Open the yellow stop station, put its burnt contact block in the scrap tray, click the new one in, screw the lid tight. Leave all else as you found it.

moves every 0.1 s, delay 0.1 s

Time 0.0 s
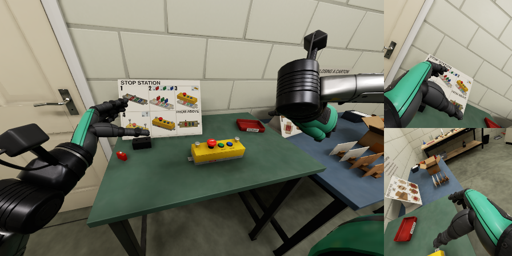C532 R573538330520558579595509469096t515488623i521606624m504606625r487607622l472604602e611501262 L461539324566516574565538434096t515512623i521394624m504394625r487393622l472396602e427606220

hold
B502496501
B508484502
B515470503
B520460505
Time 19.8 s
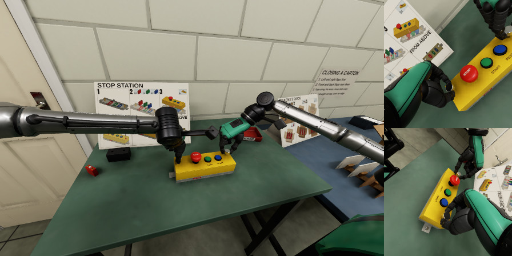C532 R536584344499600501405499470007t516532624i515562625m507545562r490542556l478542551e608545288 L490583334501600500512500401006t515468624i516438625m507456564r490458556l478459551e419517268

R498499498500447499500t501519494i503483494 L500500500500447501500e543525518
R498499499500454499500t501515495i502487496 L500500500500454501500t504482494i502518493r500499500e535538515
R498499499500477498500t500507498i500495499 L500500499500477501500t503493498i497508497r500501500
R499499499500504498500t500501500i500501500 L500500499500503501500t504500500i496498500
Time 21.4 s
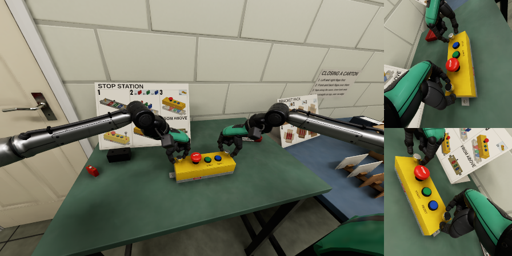C532 R536584344500600499431501572017t515524624i515569625m506544571r490541563l478539557e618535272 L490583334499600500417499444016t514475624i515431626m506457573r490459563l478460557e408540265

R500499500501550500500t500501500i500498500m500499503r500500502l500500502 L500499501500550499500t501499501i500503500r500500503l501501502
R500499501501553499500t500504500i500496500l500500501 L500499501500552500500t500496501i500506500m500500501l501501501
R500499501501553499500i500496500e473527541 L501500500500553500500e557491521
R500499500501541499500t500504500i500495500 L501500500500541500500t500495500i500505500
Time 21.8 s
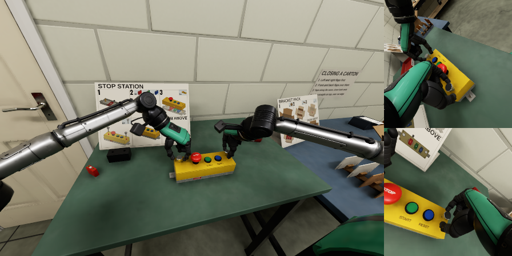C532 R536584344499600499498501600015t515525624i516568625m506543574r490541565l479539560e614541280 L490583334500600500401500515015t515474625i515433626m506457574r490460566l479461560e422544272

R500498500501525499500t500503500i500495500 L500499500500525501500t500497499i500504499e535488508
R500499499500513499500t500503500 L499499499500513501500t501491497i502510497m500500498r500500498l500500499
Rt500503501i499500500 L499499500500504501500t502483494i503519493m500500497r500500497l500500497
R500500499500486499500t500505499i501492498m500500499 L499499500500485501500t502478492i504524490l501500497
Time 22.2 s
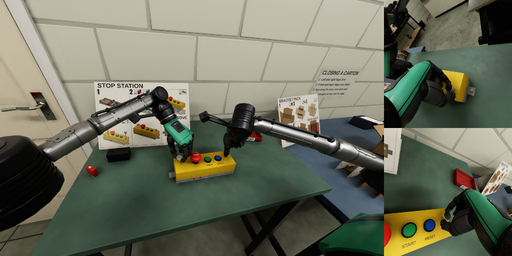C532 R536583344499600501539500592009t515529624i515564626m506543574r490541566l479539560e606546290 L490583334501600500417500556009t515470624i515436626m506457574r490459566l479461559e438539276

R500500499500465499500t501512496i502484495m500500497r500500497l501500498 L499499499500465501500m500500497r500500497
R500499499500451499500t501520492i504477491l501500497 L498499499500452500500t502479493i504524491m500500497r500500497l501499497
R500499499500446500500t501521492i504476491m500500497 L499499499500446500500m500500497
R501499499500448500500t501522492i505475490m500500497r500500497l501500497 L499499499501447499500m500500497r500500497e454490479
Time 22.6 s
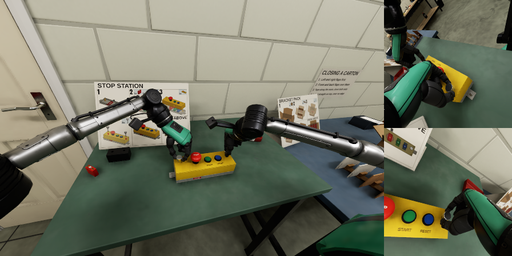C532 R536584344500600500498500600006t516532624i515563625m506543572r490541564l479539558e613541281 L490583334499600500401499517006t514468624i515438625m506457570r490460562l479461556e423541272

R501498499500451501500m500500497 L499499499501450499500m500500497r500500497l500500498
R500498499500453501500m500500497r500500497l500500498 L499500498500453499500
R499499500501454501500m500500497r500501497l500500498 L499500498500454499500i504523491m500500497r500499497l500500498
R499498500501454501500t508520493i495479491m500500497l500500498 L499500498500455500500t504481493i504522491m500500497l500499498
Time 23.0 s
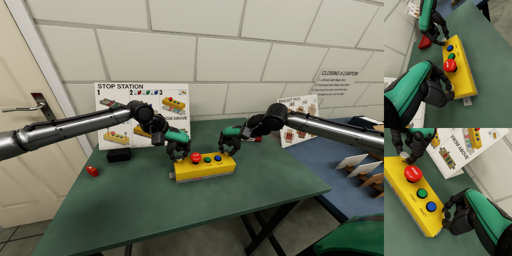C532 R536584344501600499432501573004t511533623i525560625m506543568r490540561l479539555e618535272 L490583334499600500416499446006t514468624i515438625m507456567r490460559l479460553e408535265

R499498500500453501500t510518494i494482492m500500497r500501497l500501498 L499500498500453500500t504482494i504521492e506491503
R499498500500450500500t511515495i495485494m500500497 L500501499500450500500t504483494i504520492m500499498r499499499
R500499501500447500500t509513496i497488495m500501498r500501498l500501499 L500500499500447500500t504482494i504522492l500499499
R500499500500445500500t505511497i500491497m500501498l500501499e471520539 L500500499500445501500t503480493i503524490r499499499
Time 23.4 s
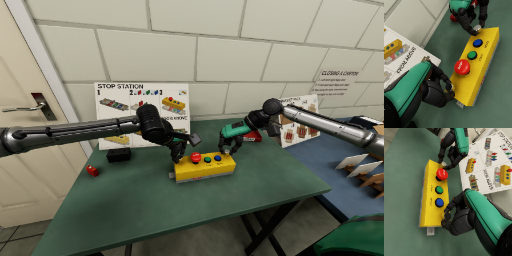C532 R536584344500600500401500512007t516531624i517561625m506543565r490541558l479540553e614540280 L490583334501600499471500404006t514468624i516437626m507456564r490459557l479459551e410529266

R500499499500445500500t500510497i500492497m500501499l500501499 L500500499500444502500r500499499
R499499499500445499500t498514496i502488496r500501499l500501499 L500500499501444502500t503479492
R499499499499447499500t498520493i503480493 L500500500501447501500
R499499499499452499500t499519493i503481493e465503528 L499500500500452501500t503481494i504520493r500499500
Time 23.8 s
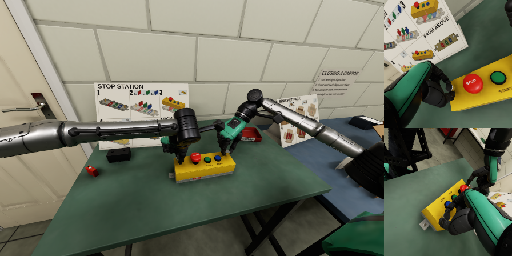C532 R536584344499600501423500436007t520531624i515562625m507545563r490542556l478541551e600548296 L490583334501600500549500413007t515469624i515438625m507455563r490458556l478458551e426528273

Rt499508498i501493498 Lt502492498i501508498
R499498500500501499500t500499500i500501500r500499500 L500499499500501501500t501500500i500499500r500501500
R499499499500527499500i500502500 L500500499501527500500t501500500i499498500r500501500
R499499499500545499500t500498500i500503500 L500500499500545500500t500501500i499498500
